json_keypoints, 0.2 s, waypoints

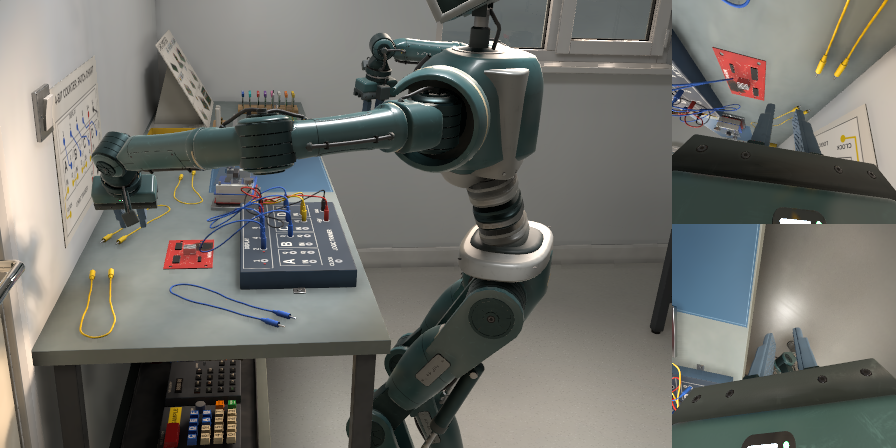R 387 -430 186, 13 -9 -99, -57 -82 1, 26. L 597 349 120, 28 -52 -81, 87 50 -2, 26. Base. Camera -238 1402 628, 34 -87 -36, -93 -38 4
{"right": {"points": [371.6, -418.6, 304.7, 399.9, -411.2, 186.1, 374.0, -448.8, 186.4]}, "left": {"points": [563.4, 411.3, 216.7, 617.1, 360.4, 119.4, 576.9, 337.4, 120.3]}, "base": [0.0, 0.0, 0.000]}

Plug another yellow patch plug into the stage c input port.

{"right": {"points": [371.7, -418.7, 304.4, 400.0, -411.3, 185.8, 374.1, -448.9, 186.1]}, "left": {"points": [578.1, 441.9, 160.9, 644.0, 388.7, 72.8, 606.6, 361.4, 73.5]}, "base": [-0.1, 0.0, 0.000]}
